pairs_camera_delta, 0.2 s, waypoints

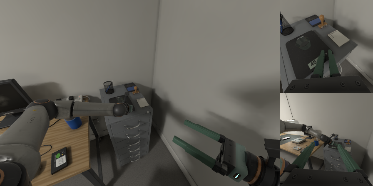R 135 119 310, -75 -33 57, 66 -33 68, 80. L -68 95 719, 14 5 99, 98 10 -15, 12. Camera 568, 0 -80 -59

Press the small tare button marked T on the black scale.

R: position x=+0 y=+0 z=+0 | L: position x=-5 y=-12 z=-41 grip=+40
